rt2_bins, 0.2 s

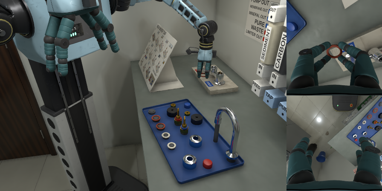R 366 -187 445, 0 0 -100, 0 100 0, 112, tips 19 -66 131, 19 66 131, -19 66 131, -19 -66 131. L 329 500 107, -1 -1 -100, -29 96 -1, 16, tips 19 16 130, 19 -16 131, -19 -16 130, -19 17 130. Base. Camera 717 -435 586, -56 66 -51, 79 61 -7

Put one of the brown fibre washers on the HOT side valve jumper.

0 128 128 128 128 128 128 0 128 128 128 128 128 128 128 128 128 128 128 128 121 170 131 128 128 157 252 128 128 128 128 128 128 128 128 128 128 128 128 128 128 128
